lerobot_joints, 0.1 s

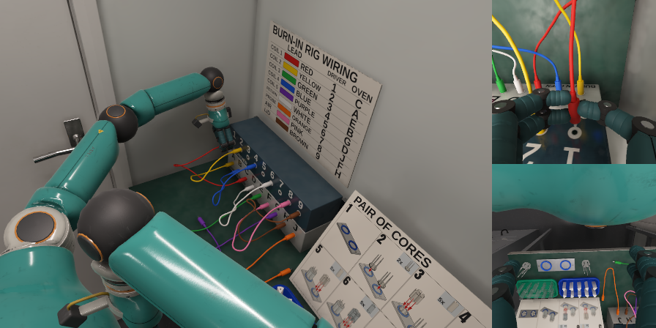R joints 155 56 -55 124 147 -98 26, 197 -63 326, 1 0 -100, 0 100 0, 126, tips 0 -75 146, 12 74 147, -12 74 147. L joints 115 77 -85 44 112 -88 -104, 629 493 124, 11 -15 -98, 13 98 -14, 5, tips 0 12 129, 12 -10 130, -12 -10 130. Torso joints 368. Base. Camera 169 -317 840, 43 63 -64, 85 -52 6
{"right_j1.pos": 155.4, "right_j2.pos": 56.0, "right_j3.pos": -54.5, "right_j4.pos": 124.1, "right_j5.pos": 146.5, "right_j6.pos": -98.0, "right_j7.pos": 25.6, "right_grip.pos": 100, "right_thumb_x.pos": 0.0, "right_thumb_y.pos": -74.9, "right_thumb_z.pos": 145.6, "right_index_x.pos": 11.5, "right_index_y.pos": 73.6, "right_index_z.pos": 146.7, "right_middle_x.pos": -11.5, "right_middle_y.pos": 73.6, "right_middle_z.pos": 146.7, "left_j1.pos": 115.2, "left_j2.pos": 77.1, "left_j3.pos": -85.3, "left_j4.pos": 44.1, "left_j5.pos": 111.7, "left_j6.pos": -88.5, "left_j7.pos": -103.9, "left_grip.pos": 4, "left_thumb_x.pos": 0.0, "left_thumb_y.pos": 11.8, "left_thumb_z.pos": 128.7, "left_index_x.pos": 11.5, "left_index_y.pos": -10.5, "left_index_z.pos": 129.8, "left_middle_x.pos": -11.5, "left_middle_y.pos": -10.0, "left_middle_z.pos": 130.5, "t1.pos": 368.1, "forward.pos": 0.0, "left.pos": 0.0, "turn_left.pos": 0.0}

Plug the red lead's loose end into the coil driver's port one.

{"right_j1.pos": 155.4, "right_j2.pos": 56.0, "right_j3.pos": -54.5, "right_j4.pos": 124.1, "right_j5.pos": 146.5, "right_j6.pos": -98.0, "right_j7.pos": 25.7, "right_grip.pos": 100, "right_thumb_x.pos": 0.0, "right_thumb_y.pos": -74.9, "right_thumb_z.pos": 145.6, "right_index_x.pos": 11.5, "right_index_y.pos": 73.6, "right_index_z.pos": 146.8, "right_middle_x.pos": -11.5, "right_middle_y.pos": 73.6, "right_middle_z.pos": 146.8, "left_j1.pos": 115.5, "left_j2.pos": 75.3, "left_j3.pos": -85.2, "left_j4.pos": 41.0, "left_j5.pos": 111.4, "left_j6.pos": -89.2, "left_j7.pos": -105.0, "left_grip.pos": 0, "left_thumb_x.pos": 0.0, "left_thumb_y.pos": -2.1, "left_thumb_z.pos": 119.7, "left_index_x.pos": 11.5, "left_index_y.pos": 0.7, "left_index_z.pos": 123.4, "left_middle_x.pos": -11.5, "left_middle_y.pos": 3.7, "left_middle_z.pos": 122.5, "t1.pos": 368.1, "forward.pos": 0.0, "left.pos": 0.0, "turn_left.pos": 0.0}
